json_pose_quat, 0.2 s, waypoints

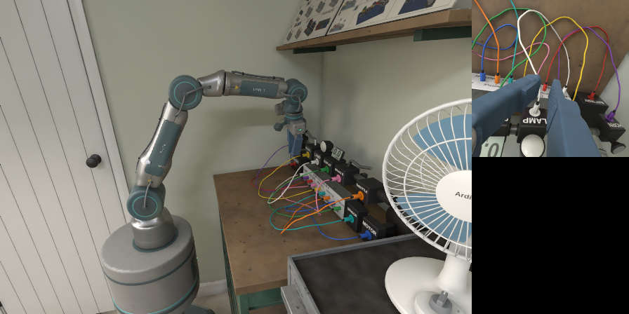R 612 77 212, 7 21 -98, -3 98 21, 16. Base. Camera 268 -860 568, 11 93 -35, 99 -14 -7
{"arm": {"position": [0.612, 0.077, 0.212], "rotation": [0.034, -0.010, 0.994, 0.105], "gripper": 0.016}, "base": [0.000, 0.000, 0.000]}

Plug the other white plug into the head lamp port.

{"arm": {"position": [0.553, 0.075, 0.220], "rotation": [0.035, -0.009, 0.994, 0.101], "gripper": 0.040}, "base": [0.001, 0.001, 0.000]}
